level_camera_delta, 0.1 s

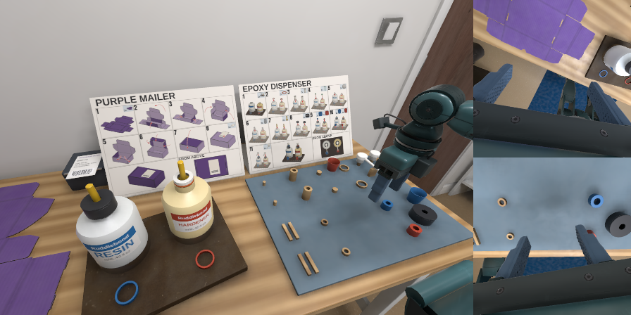R 345 355 352, -1 100 0, 89 1 46, 67. L -542 64 133, 0 100 0, 88 0 47, 110. Base. Head -19 36. Camera 487, 0 59 80, 100 0 0

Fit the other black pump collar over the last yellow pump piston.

R551517507500491499500 L500500500 E501500
